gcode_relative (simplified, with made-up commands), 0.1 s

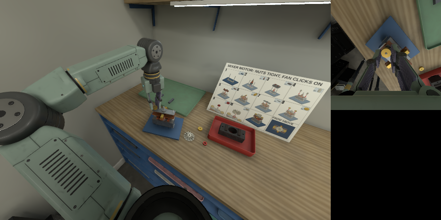R 658 79 1003, 0 0 -100, 52 -86 0, 22. Base. Head 3 42. Camera 240 4 1349, 74 4 -67, 5 -100 0

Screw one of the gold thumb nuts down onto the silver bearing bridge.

G91 G1 X0.0 Y0.0 Z0.0 A0.0 B0.0 C-2.0 S12.5
